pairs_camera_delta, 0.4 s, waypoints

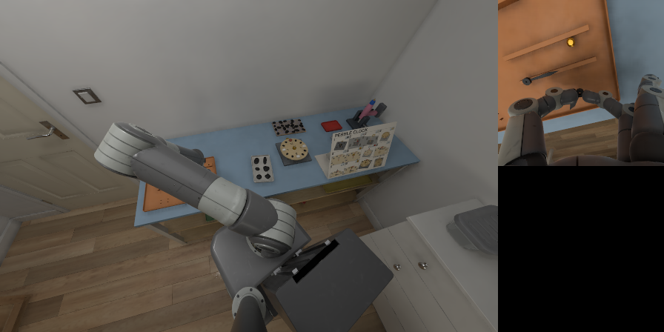R -260 119 997, 0 55 84, 99 11 -7, 6, tips 0 -18 158, 30 110 169, 0 12 160, -30 105 171. Base. Head -34 57. Camera 940, 0 -55 -83

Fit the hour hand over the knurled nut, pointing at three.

position x=+8 y=-7 z=-3 rotation rx=+0.0 ry=-0.5 rz=-0.9 grip=-6 thumb thumb_x=+0 thumb_y=+4 thumb_z=-3 index index_x=+0 index_y=+4 index_z=-3 middle middle_x=+0 middle_y=-7 middle_z=-3 ring ring_x=+0 ring_y=-1 ring_z=+1 | head pan=+0.1 tilt=+0.0
